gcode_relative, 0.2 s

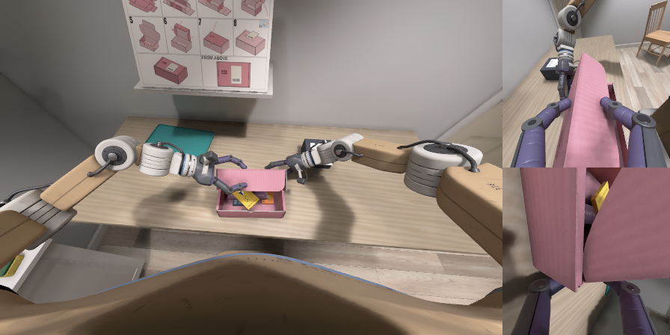R 448 -70 892, 0 82 -57, 0 57 82, 15, tips 0 -16 146, 0 15 147. L 353 28 1028, 11 -86 -50, -99 -6 -11, 43, tips 0 29 145, 0 -30 147. Base. Head 0 56. Camera 88 0 1471, 56 0 -83, 0 -100 0

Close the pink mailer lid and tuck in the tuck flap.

T1 G91 G1 X0.0 Y0.0 Z0.0 A0.0 B0.0 C0.0 S14.5
T2 G91 G1 X-13.6 Y-2.4 Z-14.1 A1.1 B-7.5 C-4.4 S41.9
